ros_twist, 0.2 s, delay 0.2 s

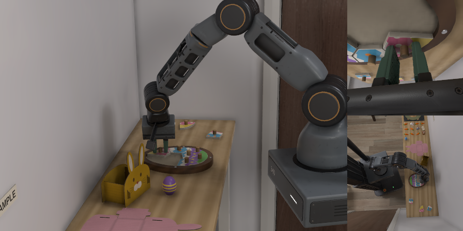R 459 -297 39, -6 -35 -93, 99 -16 -1, 22. Base. Camera 617 1336 690, -12 -94 -32, -99 13 -3

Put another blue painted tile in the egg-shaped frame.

twist: {linear: {x: -0.005, y: 0.001, z: 0.039}, angular: {x: 0.00, y: 0.00, z: 0.00}}
gripper: {position: 0.030}
cmd_vel: {linear: {x: 0.000, y: 0.000}, angular: {z: 0.00}}
